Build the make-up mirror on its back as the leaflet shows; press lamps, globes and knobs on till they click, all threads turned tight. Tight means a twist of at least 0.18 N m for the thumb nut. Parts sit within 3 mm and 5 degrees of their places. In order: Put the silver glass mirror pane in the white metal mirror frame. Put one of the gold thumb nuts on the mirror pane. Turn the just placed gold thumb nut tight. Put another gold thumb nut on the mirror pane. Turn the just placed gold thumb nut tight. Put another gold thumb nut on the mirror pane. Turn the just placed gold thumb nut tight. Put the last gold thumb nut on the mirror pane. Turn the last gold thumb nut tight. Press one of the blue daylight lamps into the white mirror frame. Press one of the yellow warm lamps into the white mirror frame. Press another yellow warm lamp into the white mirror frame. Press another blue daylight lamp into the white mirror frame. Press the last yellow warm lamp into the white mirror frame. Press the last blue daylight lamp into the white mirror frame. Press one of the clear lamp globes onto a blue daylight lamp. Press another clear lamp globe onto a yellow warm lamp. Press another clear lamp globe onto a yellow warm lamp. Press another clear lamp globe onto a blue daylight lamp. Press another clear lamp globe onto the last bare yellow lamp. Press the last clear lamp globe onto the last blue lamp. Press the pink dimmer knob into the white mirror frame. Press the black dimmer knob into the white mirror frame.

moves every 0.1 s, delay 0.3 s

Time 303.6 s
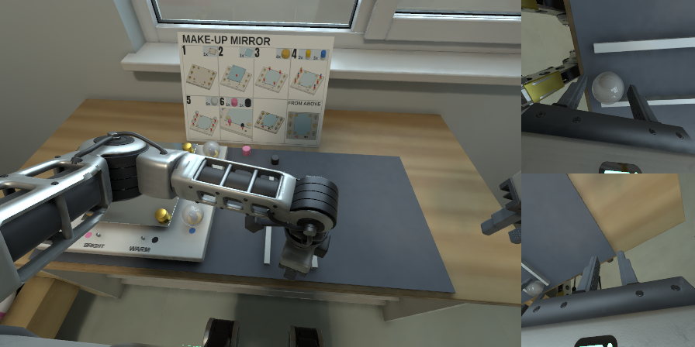C552 R602591288500600500593500463030e631530222 L519622288500600500535500594069e448565302 E505552

L500500500500500500460
L500500500500500500490
L500500500500500500490
L500500500500500500490
hold
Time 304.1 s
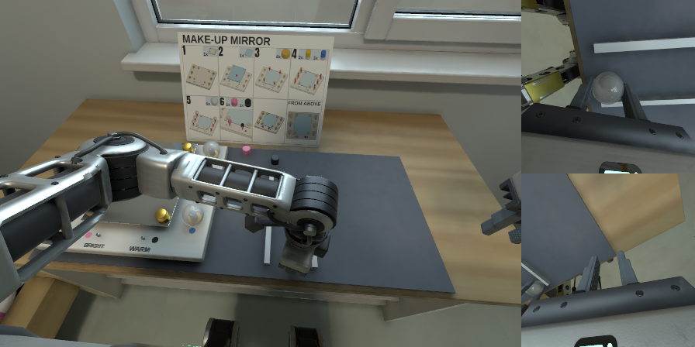C552 R602591288500600500593500463030e631530222 L519622288500600500535500594046e448565302 E505552

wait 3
L500486500
L497471501
L488461505
L476460510500500500500
L465466514
L458475517
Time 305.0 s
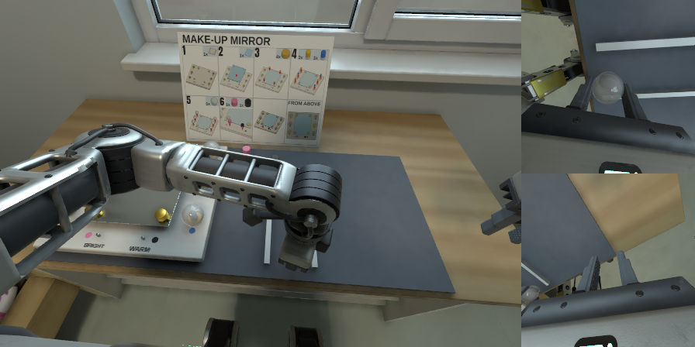C552 R602592288500600500593500463030e631530222 L518614288500600500535500594046e448562303 E505552

L454484518
L452491519
L450496520
L450499520
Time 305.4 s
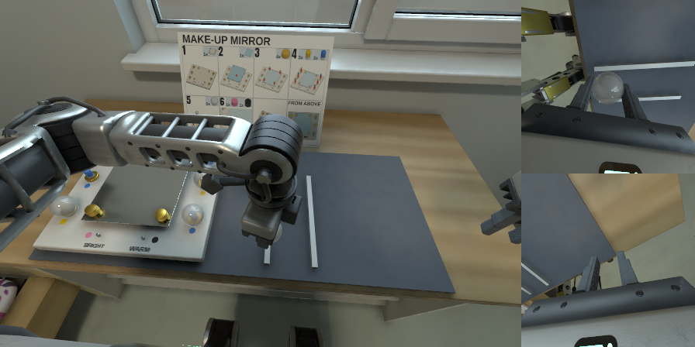C552 R602592288500600500593500463030e631530222 L502600294501600500535500594046e434554306 E505552

L450501520
L451501520
L451500520
L450500520
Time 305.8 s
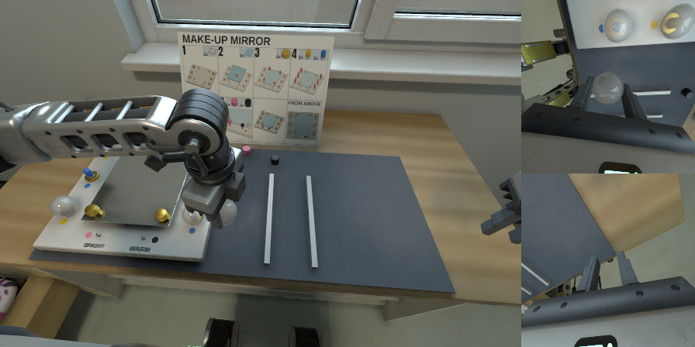C552 R602591288500600500593500463030e631530222 L478599304500600500535500594046e406548297 E505552

L450500520
L450500520
L451500520
L451500519
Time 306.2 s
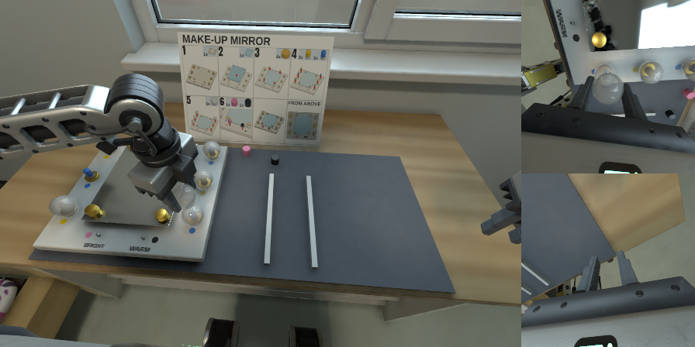C552 R602591288500600500593500463030e631530222 L459599311500600500535500594046e393545287 E505552

L451500520
L450500520
L450500520
L451500519
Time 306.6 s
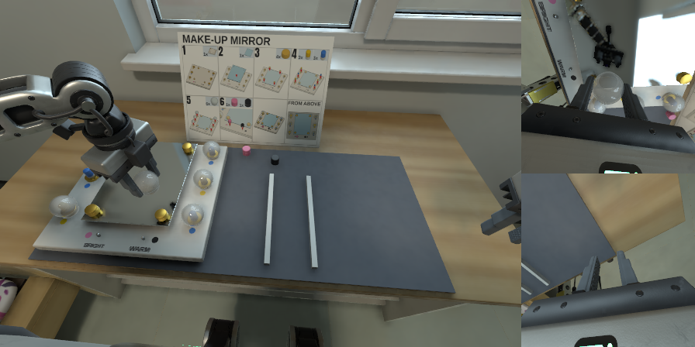C552 R602591288500600500593500463030e631530222 L438599319500600500535500594046e383540275 E505552

L451501520
L450503520
L451505520
L453508519
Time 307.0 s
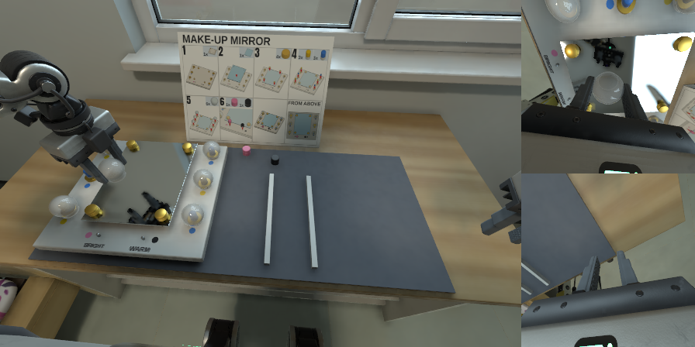C552 R602591288500600500593500463030e631530222 L413599329500600500535500594046e378537267 E505552

L462512516
L472515511
L485511506
hold
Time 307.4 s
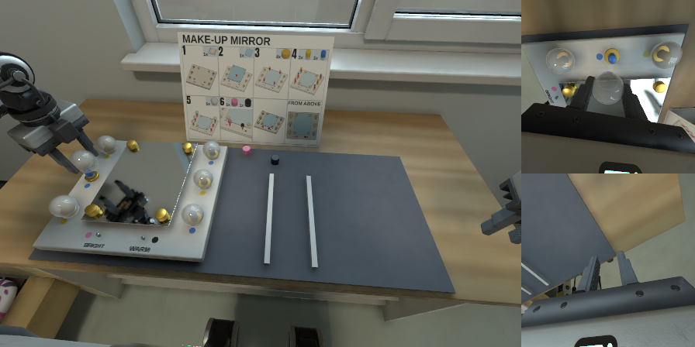C552 R602591288500600500593500463030e631530222 L395602336500600499535501594046e378537267 E505552

hold
hold
L500510500
L500519500
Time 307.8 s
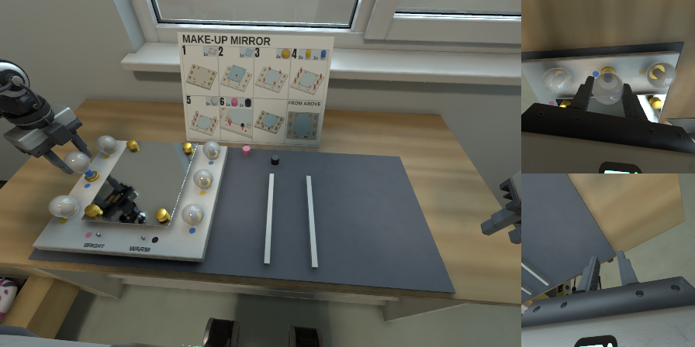C552 R602592288500600500593500463030e631530222 L390605338500600500535500594046e379539268 E505552

L500519500
L500514500
L500510500
L500508499
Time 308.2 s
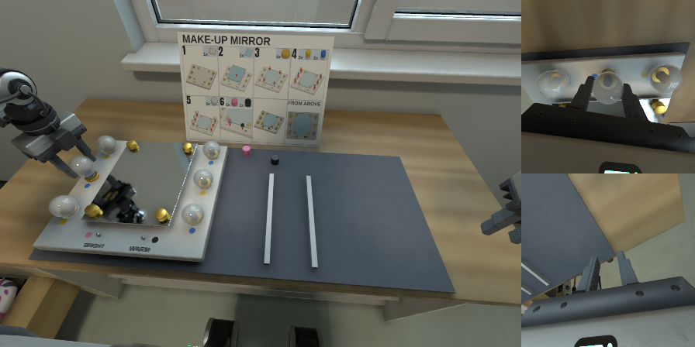C552 R602591288500600500593500463030e631530222 L390610338500600500535500594046e379540268 E505552

hold
L500501500
hold
hold
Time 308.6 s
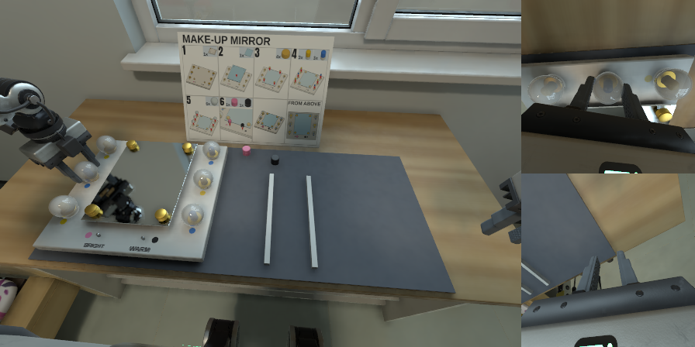C552 R602591288500600500593500463030e631530222 L390614338500600500535500594046e380541269 E505552

L500504500
L500509500
L500510500
L500513500
Le501500502
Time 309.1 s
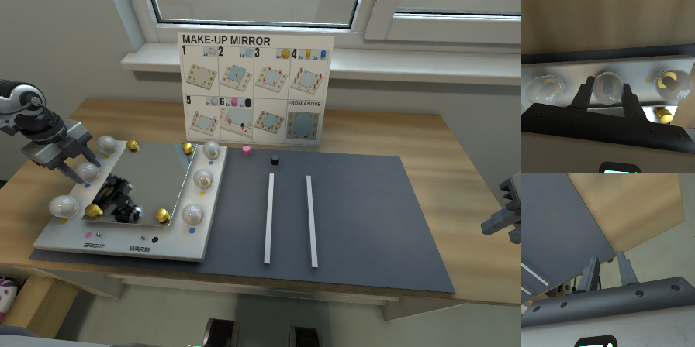C552 R602592288500600500593500463030e631530222 L389615338500600500535500594045e380542269 E505552

hold
hold
hold
L500506500
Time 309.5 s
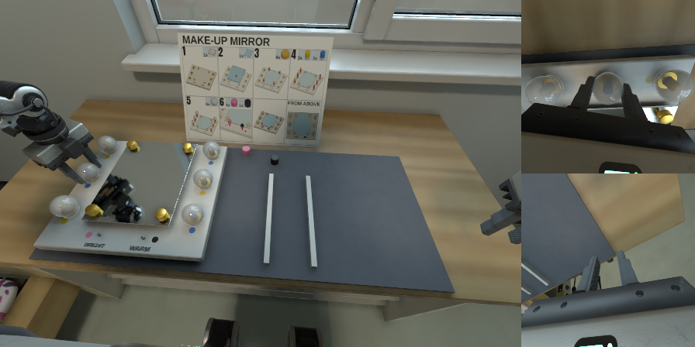C552 R602592288500600500593500463030e631530223 L389615339499600500535500594045e380542270 E505552

L500501500
L500498500
L500496500
hold
hold
